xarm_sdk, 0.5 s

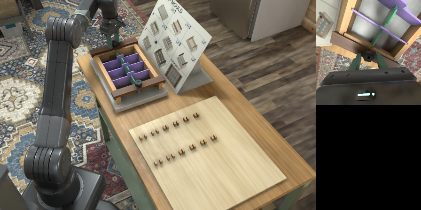R 755 57 102, 0 0 -100, -97 25 0, 45. Base. Camera -395 -523 1084, 63 20 -75, 30 -96 -1
arm.set_servo_cartesian([754.6, 56.7, 101.7, 179.8, 0.1, -104.2])
arm.set_gripper_position(346)
base.move(0.0, 0.0, 0.0)

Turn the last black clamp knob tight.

arm.set_servo_cartesian([754.3, 56.7, 102.1, 180.1, -0.1, -94.2])
arm.set_gripper_position(171)
base.move(-0.1, -0.1, 0.0)
